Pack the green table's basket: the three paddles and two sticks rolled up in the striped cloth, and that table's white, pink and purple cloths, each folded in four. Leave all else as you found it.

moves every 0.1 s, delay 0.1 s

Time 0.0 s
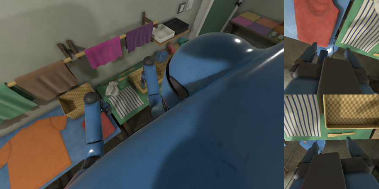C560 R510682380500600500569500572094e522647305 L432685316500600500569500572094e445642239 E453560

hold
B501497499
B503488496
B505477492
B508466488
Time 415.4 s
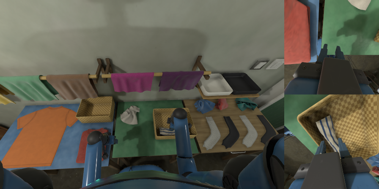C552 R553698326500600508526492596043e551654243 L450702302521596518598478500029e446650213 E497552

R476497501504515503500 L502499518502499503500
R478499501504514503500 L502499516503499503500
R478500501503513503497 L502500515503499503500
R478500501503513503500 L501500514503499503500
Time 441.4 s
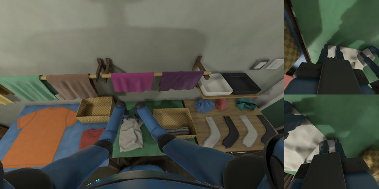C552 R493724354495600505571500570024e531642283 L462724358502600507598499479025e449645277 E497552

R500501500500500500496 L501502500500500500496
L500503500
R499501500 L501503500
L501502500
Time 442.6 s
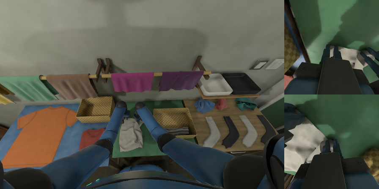C552 R493724354495600505571500570013e530642283 L463724358502600507598500479015e450645278 E497552

R500501499500500500497 L501503499500500499497
L502503499
R499502500500500500506 L502503499499500500503
hold
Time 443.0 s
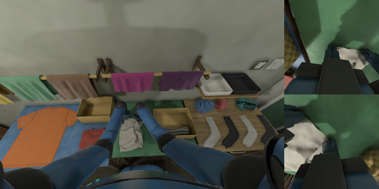C552 R493724354495600505571500570003e530642283 L463724358502600507598500479005e450645278 E497552

R500500501 L500500501500500500500
hold
hold
hold
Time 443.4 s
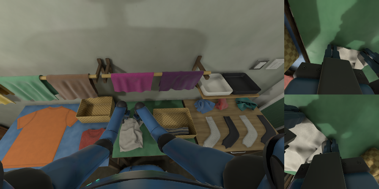C552 R492724354495600504571500570007e530642283 L463724358502600507598500479006e450644278 E497552

hold
R502492499501505500495 L499492497501498500495
R504484498503511500500 L498484495502496501500
R505480497503514501493 L498479493503495501500
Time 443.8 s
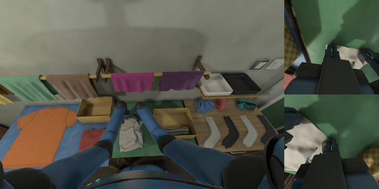C552 R493723353495600505573500568007e531642282 L463723358502600507598500480006e450645276 E497552

R505478497503515501500 L498477491503495501500
R505480497503515501500 L497480492503496500500
R505483496503514502500 L497483493503497500500
R506485496503514502500 L497485492502497500500
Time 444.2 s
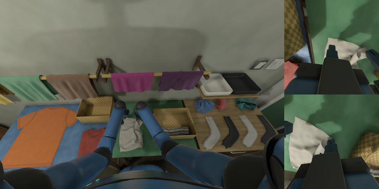C552 R495712352496599512588498547002e534646275 L462713354500599513599501488000e448648269 E497552

R506486495502514502500 L497486492502497500500
R506486494502513502500 L497486492503498500500
R507486493503513502500 L497486491504498500500
R506486493503513502500 L497485491504497500500
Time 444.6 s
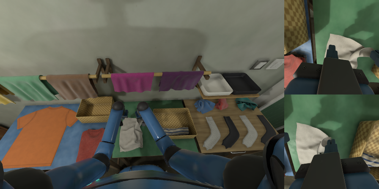C552 R498706349495598517596500528002e537649269 L460706350500599517600502492000e447650262 E497552

R506485492503513502500 L498485490503497500500
R506484492503513503500 L498484489504498499500
R506483491503513503500 L498482489505498499500
R505478490505512503500 L498479487506497499500
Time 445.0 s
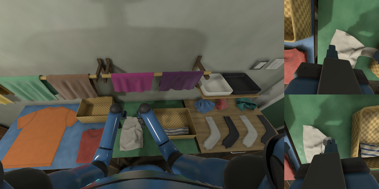C552 R501699346496597523600503508002e540651263 L459699346500597524600501496000e446652255 E497552

R505474488507512504500 L499474485507497499500
R505471485507513504500 L500471483508497498500
R505470485508512504500 L500470483508497498500
R504474487507510504500 L500474485507498498500
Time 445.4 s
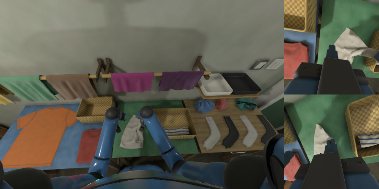C552 R503687340495594534599509489002e544653255 L459687339501594535600499501000e444654245 E497552

R503481490505507503500 L500481489506499498500
R502490495503504502500 L500490494
hold
hold
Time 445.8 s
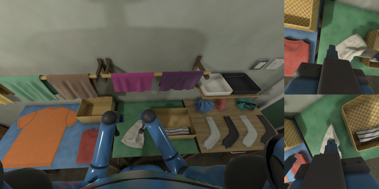C552 R504680337495591541597514481002e547653249 L459680335502591541600497502000e443654238 E497552

hold
hold
hold
hold
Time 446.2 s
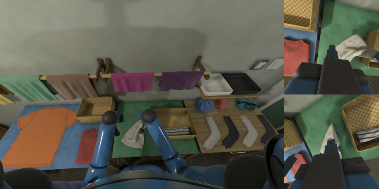C552 R504680336495591541597514481002e547653249 L459680335502591541600497502000e443654237 E497552

hold
hold
hold
hold
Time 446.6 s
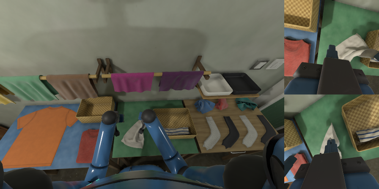C552 R504680337495591541597514481002e547653249 L459680335502591541600497502000e443654237 E497552

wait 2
R500500499500497498500 L501500500500501500500
R501500498500493497500 L501501501500502501507
R501501498499491496500 L502502501499503502500
R502502498499490496500 L502502501499503501500
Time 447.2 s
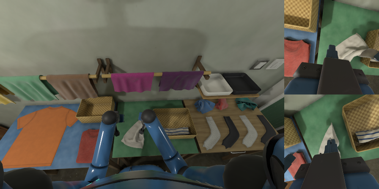C552 R504680336495591540598511487002e547653249 L459680335502591541600497500000e443654237 E497552

R502502497500489495500 L502502501499503501500
R502501497500489495500 L503503501499504502509
R502501497499488495500 L503503501499504502500
R503502497499486494500 L502503501499504501500
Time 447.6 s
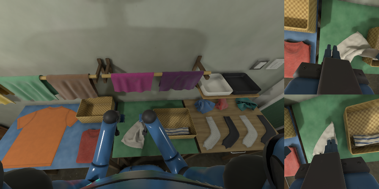C552 R505681335495592539600504503002e547653248 L460681335502592539600500495008e443654239 E497552

R503502497500485494500 L502503501498504501500
R502502496500486494500 L503503502498504502504
R502502496499485494500 L504503502499505502500
R503502497499484494500 L503503501499505502503
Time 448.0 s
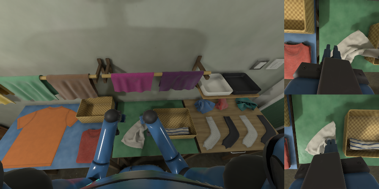C552 R506682334495593537597496522002e548654247 L461683336502593537599501490012e444654241 E497552

R503502497499484494500 L503503501499505502500
R502502496499485494500 L503504501498505502500
R502502496500485494500 L503504502498505502500
R503502496500484494500 L503504502499504501504
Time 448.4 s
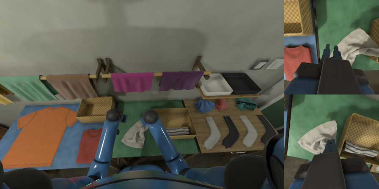C552 R507683332495594534587487547002e548654247 L463685337502594535598505481015e444654242 E497552

R503502496499484494500 L504503501499504501500
R503503496499485495500 L504503501498505502500
R502503496499485495500 L503504502498505502500
R502502497499485495500 L503504502499505501500
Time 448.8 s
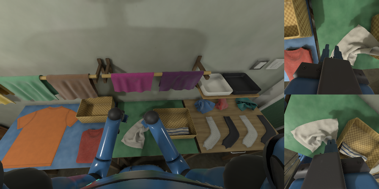C552 R508684330495595532572481567002e549654246 L464686338502595532596507474019e445654244 E497552

R503503497499486495500 L504504501499504501500
R503503496499486495500 L504504501499504501503
R503503495499484495500 L504504502499505501500
R503504495499484495500 L504504503499505501504
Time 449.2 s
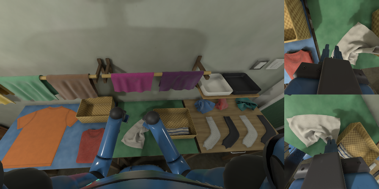C552 R509685329496595529553477581002e550654245 L466688338503595530594508467019e445653246 E497552

R503504496499484496500 L505504503498505501500
R503504496499483496500 L505505503498506501500
R502504495499482496500 L505506502499506500500
R503505495499483496500 L505505502499505500500
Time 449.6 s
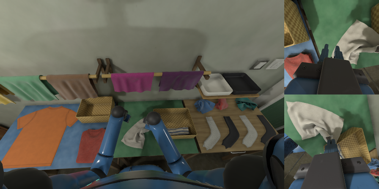C552 R511687327495596527529476593002e550654244 L468690340503596528591508459023e446653248 E497552

R503505495499483496500 L505505503499505500500
R503504495499483496500 L506505503499506500503
R503504495499483496500 L506505503499506500500
R503505496499484497500 L505504503499505500500
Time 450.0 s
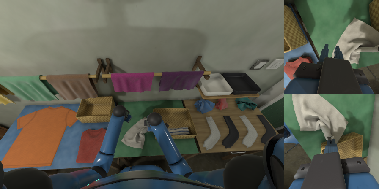C552 R512689325494597524502476597002e551654243 L470693341506596526587508451023e446653250 E497552

R502505496499485497500 L505504503499505500500
R502504496499485497500 L505505503499505500500
R502503496499486498500 L504504502499504500500
R502503496499487498500 L504504502499504500500
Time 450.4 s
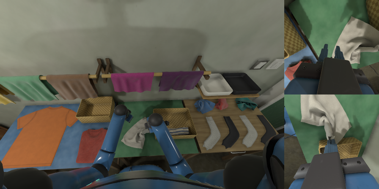C552 R513692323493598520477479595002e552654242 L473695342508597524583507444026e447653253 E497552

R502503497499489498500 L504503502499504499500
R502503497499491498500 L503503502499503499500
R502502498500492499500 L502502501500502500500
R501502498500493499500 L502501501500502500500
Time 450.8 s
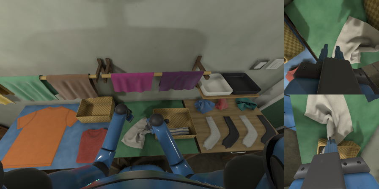C552 R514693321493598518460481590002e552654241 L474697343510597521580505440026e447652254 E497552

hold
R500500500500499500500
R500499500 L500500500
hold
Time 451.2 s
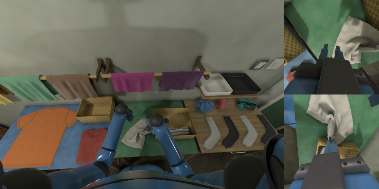C552 R514694321492598517455481587002e552654241 L475697343510597521578505438026e448652255 E497552

hold
R500500500
L503501501500501500503
L508505504499502500500
L513507506499504500500
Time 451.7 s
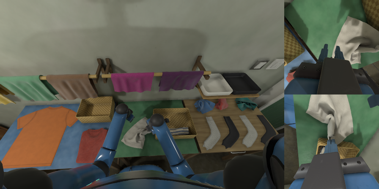C552 R514693321492598517455481587002e552654241 L476698344510597521578505437026e448652255 E497552

L517509508499505499500
L519510509498506499500
L520511509498506499500
L521511510499506499500
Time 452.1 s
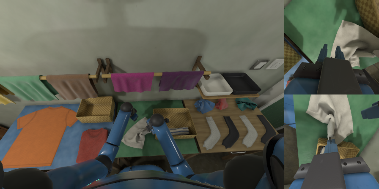C552 R514693321492598517455481587002e552654241 L484702347513598517572503431029e450651261 E497552

L521512510499506499500
L521512509499506499500
L520512508499505499500
L519512507499504500500
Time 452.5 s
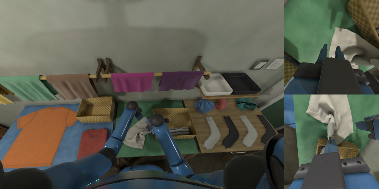C552 R514693321492598517455481587002e552654241 L493708352515598514566501425029e454648268 E497552

L518514507499503501500
L518515507499503501500
L517515506499503501500
L515514505
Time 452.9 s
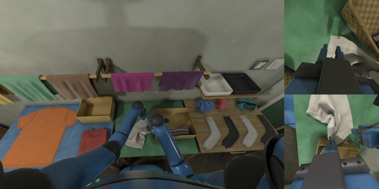C552 R514693321492598517455481587002e552654241 L501715355515598511562500422029e459644275 E497552

L513512504500501501500
L508507503500501501500
L503502501
hold
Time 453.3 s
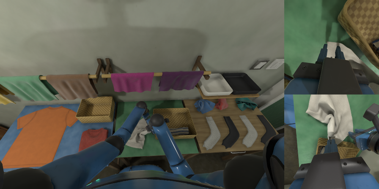C552 R514694321492598517455481587002e552654240 L506719356513599511561500420029e464641280 E497552

hold
L500501499
L500504499499500501500
L501505499498500501500
L501505499498500501500
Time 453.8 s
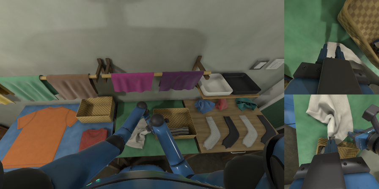C552 R514693321492598517455481587002e552654241 L506720356512599510561500420029e464640281 E497552

L501505499499501502500
L500504499
L500504498499500501500
hold
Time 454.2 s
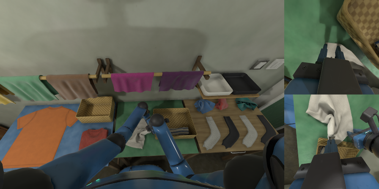C552 R514694321492598517455481587002e552654240 L506723355511599508560500420029e466639283 E497552

hold
L500500500
L500501500
L500501500
L500501500
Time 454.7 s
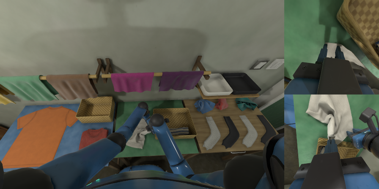C552 R514694321492598517455481587002e552654241 L506723355510599507560500420029e466638284 E497552

L500501500
L500501500
L500502500500500500496
L501503500
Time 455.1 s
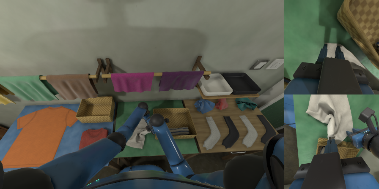C552 R514693321492598517455481587002e552654241 L506724355510599507560500420029e466638284 E497552

L501504499
hold
L500503499
hold
